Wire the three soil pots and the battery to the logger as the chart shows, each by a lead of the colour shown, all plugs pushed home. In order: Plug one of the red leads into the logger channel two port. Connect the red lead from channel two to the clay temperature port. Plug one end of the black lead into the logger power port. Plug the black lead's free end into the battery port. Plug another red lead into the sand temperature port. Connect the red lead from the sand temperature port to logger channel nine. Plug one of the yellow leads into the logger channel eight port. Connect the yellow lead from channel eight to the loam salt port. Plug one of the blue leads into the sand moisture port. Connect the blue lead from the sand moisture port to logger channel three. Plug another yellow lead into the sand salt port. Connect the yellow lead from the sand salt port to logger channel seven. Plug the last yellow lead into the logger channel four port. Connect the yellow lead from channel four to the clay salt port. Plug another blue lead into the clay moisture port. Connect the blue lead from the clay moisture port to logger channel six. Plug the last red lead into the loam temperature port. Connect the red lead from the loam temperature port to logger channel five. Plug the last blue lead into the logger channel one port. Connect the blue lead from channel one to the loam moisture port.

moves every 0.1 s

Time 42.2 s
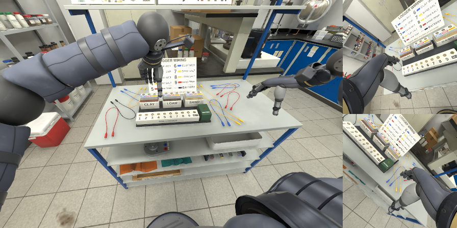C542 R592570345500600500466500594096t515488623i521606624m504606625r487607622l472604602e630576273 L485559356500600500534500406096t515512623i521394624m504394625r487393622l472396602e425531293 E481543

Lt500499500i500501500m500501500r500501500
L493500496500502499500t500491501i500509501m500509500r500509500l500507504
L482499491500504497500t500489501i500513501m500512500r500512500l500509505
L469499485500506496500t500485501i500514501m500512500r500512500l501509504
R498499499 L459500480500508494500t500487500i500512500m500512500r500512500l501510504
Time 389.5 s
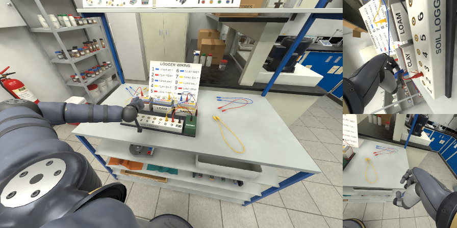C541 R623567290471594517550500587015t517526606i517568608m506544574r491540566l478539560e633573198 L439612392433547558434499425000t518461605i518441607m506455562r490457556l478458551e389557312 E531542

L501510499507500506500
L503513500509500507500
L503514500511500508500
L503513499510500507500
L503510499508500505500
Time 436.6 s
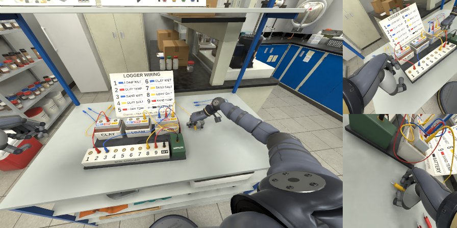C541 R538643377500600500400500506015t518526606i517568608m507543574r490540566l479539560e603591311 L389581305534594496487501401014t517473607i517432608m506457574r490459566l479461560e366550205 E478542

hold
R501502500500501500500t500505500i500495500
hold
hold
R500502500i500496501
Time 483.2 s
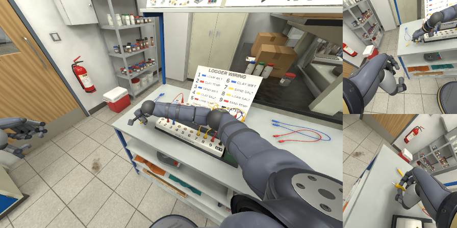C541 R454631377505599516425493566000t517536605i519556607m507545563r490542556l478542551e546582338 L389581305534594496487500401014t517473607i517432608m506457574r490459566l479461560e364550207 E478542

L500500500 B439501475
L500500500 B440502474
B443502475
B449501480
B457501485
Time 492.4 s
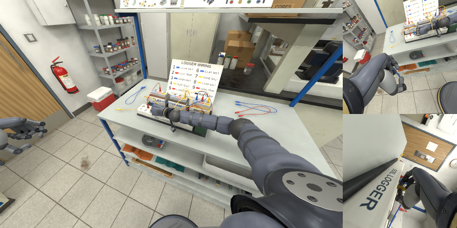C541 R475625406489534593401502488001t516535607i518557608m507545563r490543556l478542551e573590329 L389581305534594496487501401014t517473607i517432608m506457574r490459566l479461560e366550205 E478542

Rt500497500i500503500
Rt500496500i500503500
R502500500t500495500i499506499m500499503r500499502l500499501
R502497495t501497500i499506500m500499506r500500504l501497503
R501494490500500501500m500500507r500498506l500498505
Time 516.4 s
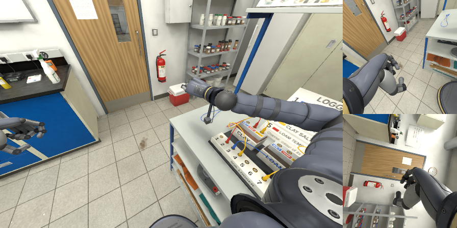C541 R527573385508536593405475518015t518526606i518568608m506544574r490540566l478539560e620557304 L389581304534594496487501401014t517473607i517432608m506457574r490459566l479461560e366550204 E478542

B500500553
B500500545
B500500535
R502500500 L501500501 B500500525
B500500515
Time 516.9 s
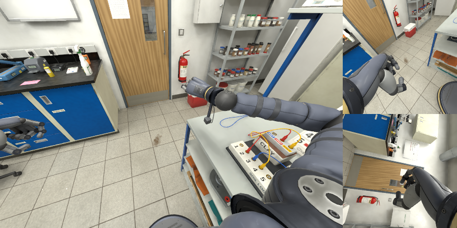C541 R527573385508536593405475518015t518526606i518568608m506544574r490540566l478539560e620557304 L389581304534594496487501401014t517473607i517432608m506457574r490459566l479461560e366550205 E478542

R502500500 L502499501 B500500506
B503500501
B509500499
R500501501 B516500500
L498502503 B521500500
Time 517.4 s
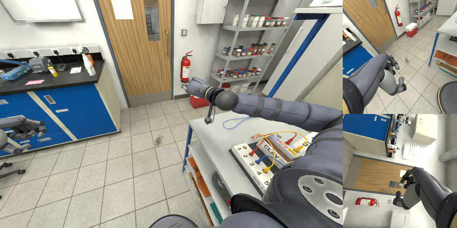C541 R527573385508536593405475518015t518526606i518568608m506544574r490540566l478539560e620557304 L389581305534594496487501401014t517473607i517432608m506457574r490459566l479461560e365550205 E478542

B527500500
B533500500
B538500500
B542500500
B547500500
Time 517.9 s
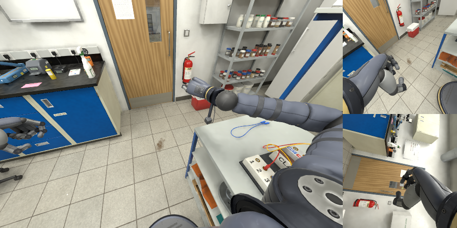C541 R527573385508536593405475518015t518526606i518568608m506544574r490540566l478539560e620557304 L389581305534594496487501401014t517473607i517432608m506457574r490459566l479461560e366550205 E478542

B552500501
B556500501
B560500501
B563500500
B565500500
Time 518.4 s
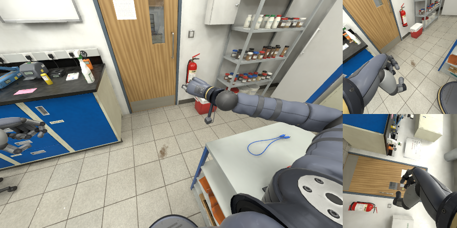C541 R527573385508536593405475518015t518526606i518568608m506544574r490540566l478539560e620557304 L389581305534594496487501401014t517473607i517432608m506457574r490459566l479461560e366550205 E478542

B567500501
B569500501
B571500501
B572500501
B572500501
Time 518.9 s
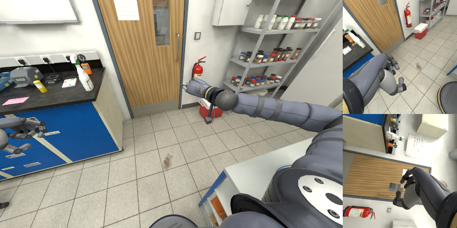C541 R527573385508536593405475518015t518526606i518568608m506544574r490540566l478539560e620557304 L389581305534594496487500401014t517473607i517432608m506457574r490459566l479461560e366550205 E478542

B571500501
B570500501
B569500501
B567500500
B565500500
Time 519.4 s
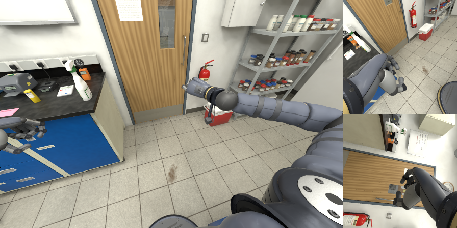C541 R527574385508536593405475518015t518526606i518568608m506544574r490540566l478539560e620557303 L389581305534594496487500401014t517473607i517432608m506457574r490459566l479461560e366550205 E478542

B563500501
B560500501
B555500501
B551500500
B547500500
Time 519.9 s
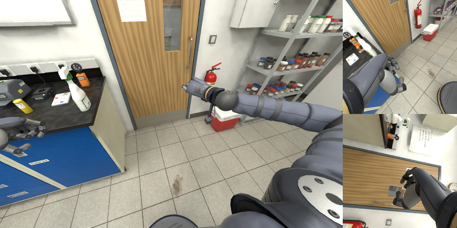C541 R527574385508536593405475518015t518526606i518568608m506544574r490540566l478539560e620557303 L389581305534594496487500401014t517473607i517432608m506457574r490459566l479461560e366550204 E478542

B543500500
B537500501
B532500501
B527500500
B521500500
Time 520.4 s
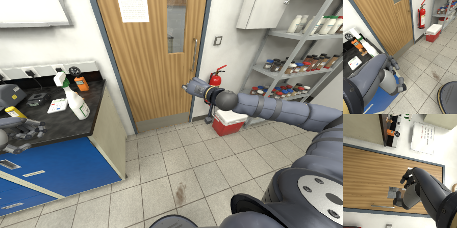C541 R527574385508536593405475518015t518526606i518568608m506544574r490540566l478539560e620557303 L389581305534594496487500401014t517473607i517432608m506457574r490459566l479461560e366550204 E478542

B515500500
B509500500
B503500499
B500500494
B499500484
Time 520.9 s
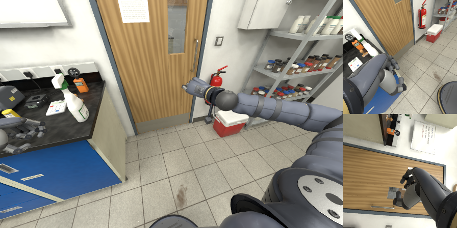C541 R527574385508536593405475518015t518526606i518568608m506544574r490540566l478539560e620557304 L389581305534594496487500401014t517473607i517432608m506457574r490459566l479461560e366550205 E478542

B500500472
R501501501 L502500502 B500500462
R502501501 B500500454
B500500446
B500500439
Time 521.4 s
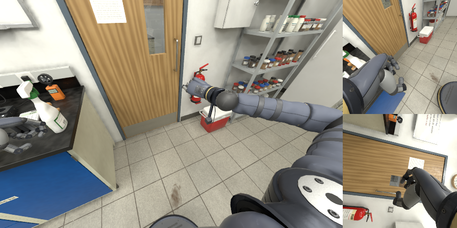C541 R528574384508536593405475518015t518526606i518568608m506544574r490540566l478539560e620557303 L389581305534594496487500401014t517473607i517432608m506457574r490459566l479461560e366550205 E478542

B500500433
R501500500 L501500501 B500500428
B500500424
B500500423
B500500423
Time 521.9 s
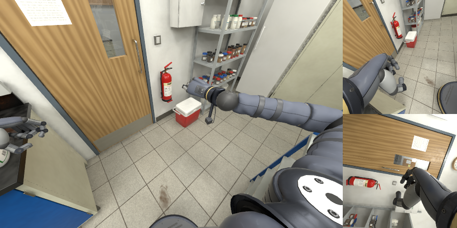C541 R528574384508536593405475518015t518526606i518568608m506544574r490540566l478539560e620557303 L390581305534594496487500401014t517473607i517432608m506457574r490459566l479461560e366550205 E478542

B500500424
B500500426
B500500430
B500500436
B500500443
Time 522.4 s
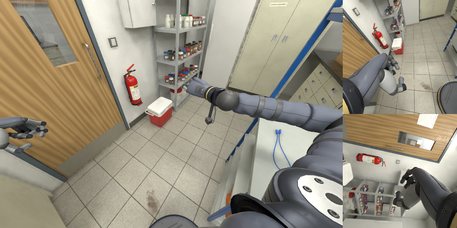C541 R528574384508536593405475518015t518526606i518568608m506544574r490540566l478539560e620557303 L390581305534594496487500401014t517473607i517432608m506457574r490459566l479461560e366550205 E478542

L499500499 B500500451
B500500459
L499500499 B500500469
R498500500 B500500479
L499500499 B500500490
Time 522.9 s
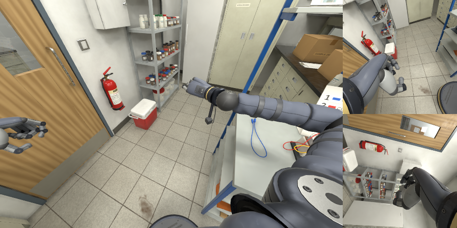C541 R528574384508536593405475518015t518526606i518568608m506544574r490540566l478539560e621557303 L389581305534594496487500401014t517473607i517432608m506457574r490459566l479461560e366550206 E478542

R498500500
L499500499
hold
hold
hold
E490500
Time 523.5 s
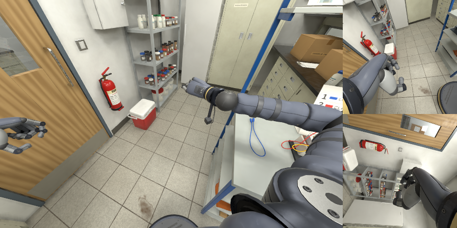C541 R527574385508536593405475518015t518526606i518568608m506544574r490540566l478539560e620557304 L389581305534594496487500401014t517473607i517432608m506457574r490459566l479461560e366550205 E478542

E467500
E435500
E403500
E380500
E369500
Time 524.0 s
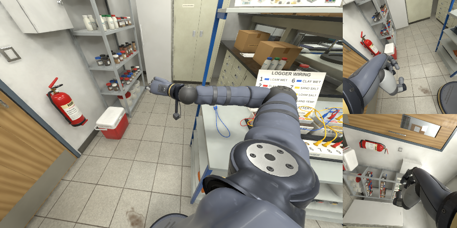C541 R470574383474536589405475482015t518526606i518568608m506544574r490540566l478539560e585557342 L370581259533594509524500403014t517473607i517432608m506457574r490459566l479461560e385550157 E456542

E373500
E391500
E421500
hold
hold
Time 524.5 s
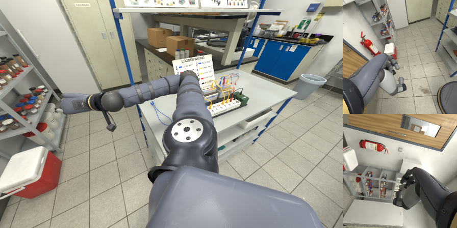C541 R395574344431536563428475435015t518526606i518568608m506544574r490540566l478539560e516557369 L375581186524594525571500430014t517473607i517432608m506457574r490459566l479461560e440550107 E425542

hold
hold
hold
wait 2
R505502507497503500500
R510504514495507501500
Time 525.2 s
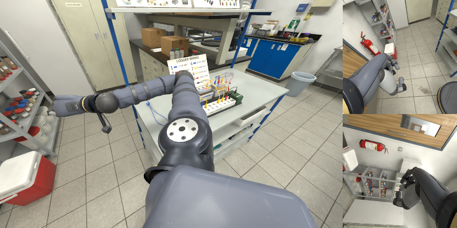C541 R393574343431537562428474435015t518526606i518568608m506544574r490540566l478539560e514557369 L376581184523594525573500431014t517473607i517432608m506457574r490459566l479461560e443550106 E424542

R515506521492511501500
R518508525490514501500
R518508526490514502500
R517507526490514502500
R516507525489514502500
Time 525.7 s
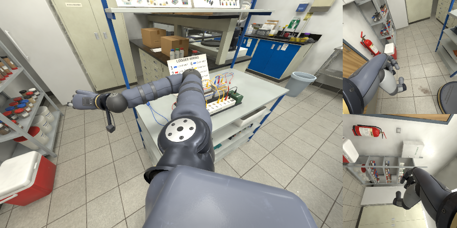C541 R403578357446548569416462460015t518526606i518568608m506544574r490540566l478539560e522555368 L376581184523594525573500431014t517473607i517432608m506457574r490459566l479461560e443550106 E424542

R516507523489514502500
R515506522489514501500
R513506521489514501500
R512506520489514502500
R512506518489514502500
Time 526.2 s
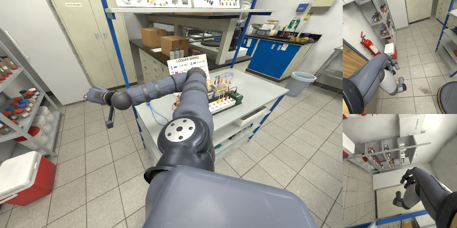C541 R410582368461560570411455489015t518526606i518568608m506544574r490540566l478539560e526554368 L376581184523594525573500431014t517473607i517432608m506457574r490459566l479461560e443550106 E424542

R511506518489514502500
R511505517489514502500
R510505516489514501500
R510505516489514501500
R509504515489514502500
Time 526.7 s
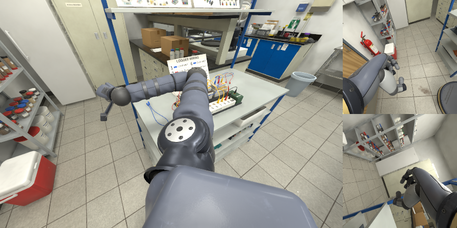C541 R418586379478575562415454526015t518526606i518568608m506544574r490540566l478539560e526553368 L376581184523594525573500431014t517473607i517432608m506457574r490459566l479461560e443550106 E424542

R509504515489514502500
R509505515489514502500
R508505514489514502500
R508504514489514502500
R509504514489513502500
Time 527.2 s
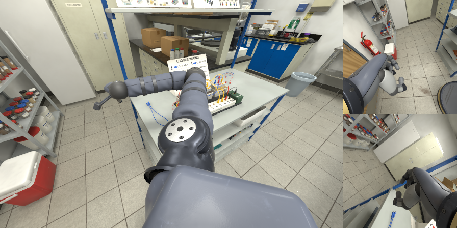C541 R423589386490587549429460557015t518526606i518568608m506544574r490540566l478539560e525554368 L376581184523594525573500431014t517473607i517432608m506457574r490459566l479461560e443550106 E424542

R509505515489513501500
R510505516489514501500
R510506516490514502500
R511506517490514502500
R512507519489515501500
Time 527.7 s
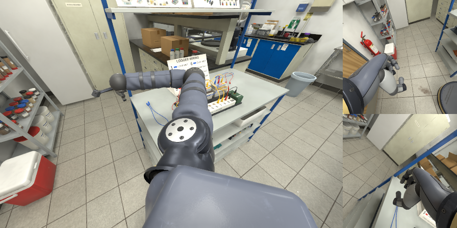C541 R429593395498595531448472581015t518526606i518568608m506544574r490540566l478539560e524554368 L376581184523594525573500431014t517473607i517432608m506457574r490459566l479461560e443550106 E424542

R513508521489515501500
R515510523490514502500
R518512526491514502500
R522515532491514501500
R525517537491513501500
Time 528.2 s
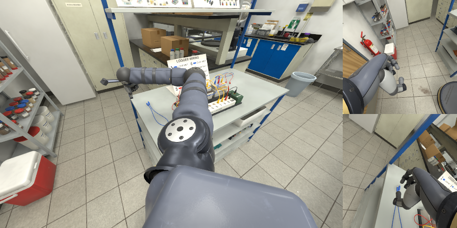C541 R436599406501599513471487595015t518526606i518568608m506544574r490540566l478539560e525553368 L376581184523594525573501431014t517473607i517432608m506457574r490459566l479461560e443550106 E424542

R527519539493510501500
R527520538495508501500
R524517532496506501500
R518512525498504501500
R512508517499503500500
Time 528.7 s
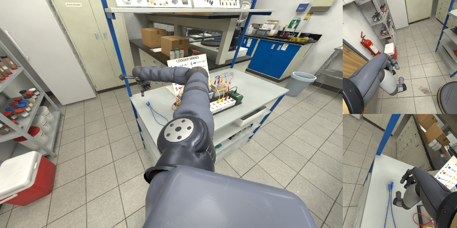C541 R450609426500600501487499599015t518526606i518568608m506544574r490540566l478539560e527553367 L376581183523594525573500431014t517473607i517432608m506457574r490459566l479461560e443550106 E424542

R507505510
R503502504
R501500501500500500500
hold
hold
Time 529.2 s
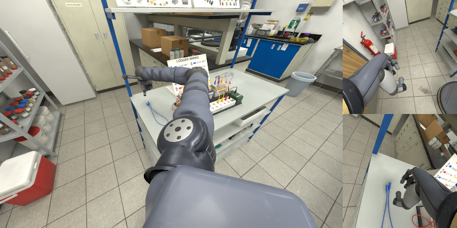C541 R453611430500600500489500599015t518526606i518568608m506544574r490540566l478539560e527553368 L376581183523594525573500431014t517473607i517432608m506457574r490459566l479461560e443550106 E424542

R498509503t499495501i499504500
R496520507500501500500t498491501i499508500
R495529511
R494534514500501501500i499505500
R494536514
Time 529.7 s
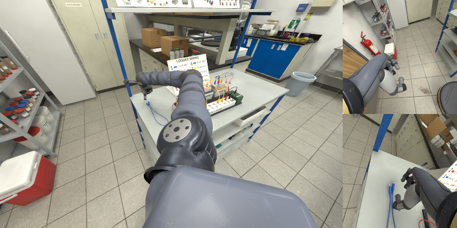C541 R451623434500600500490500600028t516517607i516576608m506544574r490540566l478539560e521557369 L376581184523594525573500431014t517473607i517432608m506457574r490459566l479461560e443550106 E424542

R494535513501501500500
R495529511501501500500e480509502
R497523509
R498517505
R500517501
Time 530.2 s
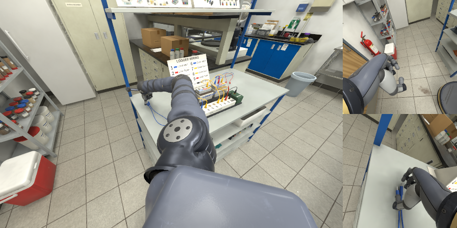C541 R448638440500600500491500600028t516517607i516577608m506544574r490540566l478539560e511562369 L376581184523594525573500431014t517473607i517432608m506457574r490459566l479461560e443550106 E424542

R500513500
R501509500
R500505500
R500503499
R502501497
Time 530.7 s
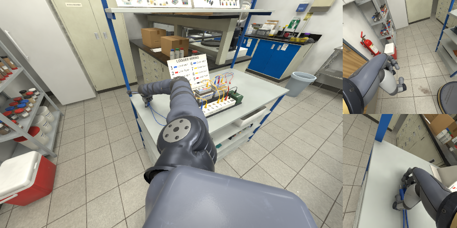C541 R448643440500600500491500600028t516517607i516577608m506544574r490540566l478539560e510564369 L376581183523594525573500431014t517473607i517432608m506457574r490459566l479461560e443550106 E424542

R503501495500501500500
R504501495500503500500
R504500497500506500500i500499500
R503500499500511500500
R502500501499515500500t501503499i501497500
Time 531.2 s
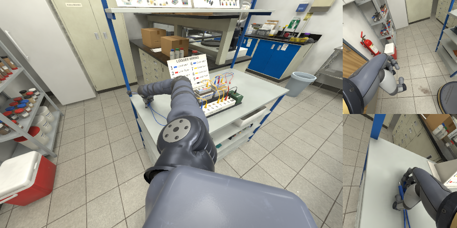C541 R450643438499600501502499600028t516517607i516576607m506544574r490540566l478539560e511563369 L376581184523594525573500431014t517473607i517432608m506457574r490459566l479461560e443550106 E424542

R501500503499517500500t501506499i501495499m500500499r500500499l501500499
R501501502500518500500t501512498i501490497m500500497r500500497l501500497
R502500499500518499500t501513497i502488496
R502500496500517499500t501508498i501493498m500500497r500500497l501500497
R501500495500517500500t501507498i501494499m500500497r500500497l501500497
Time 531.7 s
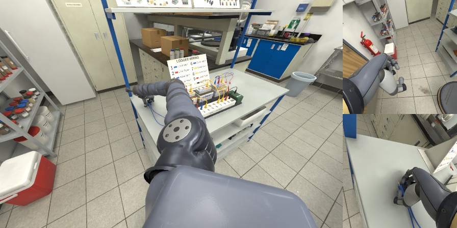C541 R451643438500600500534500594008t517531604i518564604m506544571r490540563l479539557e503566368 L376581184523594525573500431014t517473607i517432608m506457574r490459566l479461560e443550106 E424542

R501499495500518500500t500492503i499507504m500500502r500500502l500500502
R501500495500518500500t499491503m500500502r500500502l500500502
R502500495500517500500t500494502i499505502l500499502
R502500496500517499500m500500502r500500502l500500502
R501500497500517499500t500501500i500499500m500500502
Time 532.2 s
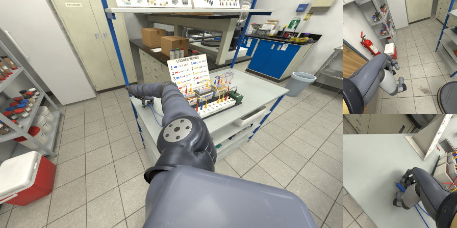C541 R452643435500600500564500577016t517525606i517569607m506544572r490540564l479539558e496569367 L376581184523594525573500431014t517473607i517432608m506457574r490459566l479461560e443550106 E424542

R501500498500517500500
R502500499500517500500r500501501
R501500498500515500500
R500500498500511500500r500500501
R501500499500506500500
